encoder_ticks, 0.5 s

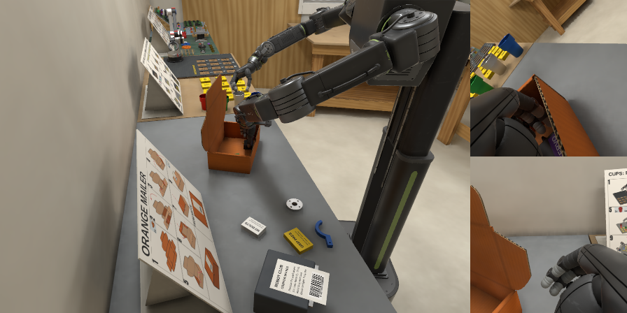R joints 36 70 -61 104 99 -20 22, 497 -228 974, -3 71 -71, 100 4 0, 33, tips 12 17 105, 18 62 105, 3 62 105, -11 63 102, -24 65 92. L joints 66 18 -107 78 97 -30 -45, 452 -45 834, 4 0 -100, 6 100 0, 49, tips 13 -9 105, 18 -69 106, 3 -70 106, -11 -70 102, -23 -72 92. Torso joints 822. Base. Camera 428 978 1463, 7 -82 -57, -100 -8 -1
2461,2848,1353,3237,3174,1820,2302,33,12,17,105,18,62,105,3,62,105,-11,63,102,-24,65,92,2804,2253,828,2939,3154,1702,1535,49,13,-9,105,18,-69,106,3,-70,106,-11,-70,102,-23,-72,92,822,0,0,2048

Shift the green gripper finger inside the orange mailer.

2461,2849,1353,3237,3173,1820,2302,33,12,16,105,18,62,105,3,62,105,-11,63,102,-24,65,92,2870,2299,760,3020,2945,1789,1938,41,13,-11,104,18,-67,106,3,-67,106,-11,-66,102,-23,-68,92,822,0,0,2048
